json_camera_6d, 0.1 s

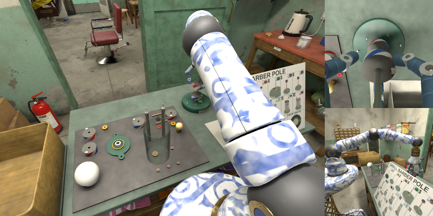R 184 -129 813, 1 75 66, 99 10 -12, 58, tips 0 -44 146, 29 16 146, -29 16 146. Base. Camera 589, -1 -75 -66
{"arm": {"position": [0.184, -0.129, 0.813], "rotation": [0.157, -0.657, 0.738, 0.988, 0.097, -0.124], "gripper": 0.058, "thumb": [0.000, -0.044, 0.146], "index": [0.029, 0.016, 0.146], "middle": [-0.029, 0.016, 0.146]}, "base": [0.000, 0.000, 0.000]}

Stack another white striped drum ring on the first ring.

{"arm": {"position": [0.183, -0.128, 0.814], "rotation": [0.157, -0.656, 0.738, 0.987, 0.076, -0.142], "gripper": 0.043, "thumb": [0.000, -0.044, 0.146], "index": [0.022, 0.013, 0.144], "middle": [-0.023, 0.013, 0.144]}, "base": [0.000, 0.000, 0.000]}
